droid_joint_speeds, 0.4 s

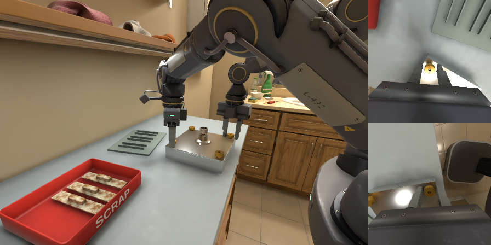R joints -50 48 -27 88 2 57 109, 453 28 59, 0 -1 -100, -98 -17 0, 34. L joints 17 45 32 75 -44 73 -113, 564 226 59, 0 0 -100, 68 -73 0, 34. Torso joints 462. Base. Camera 185 593 301, 63 -71 -31, -74 -68 3

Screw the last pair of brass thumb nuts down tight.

[0.35, -0.09, 0.56, 0.00, -0.47, 0.03, -1.88, 0.69, -0.23, -0.09, -0.42, 0.01, 0.29, -0.13, 2.08, 0.69, -0.001, 0.000, 0.000, 0.000]
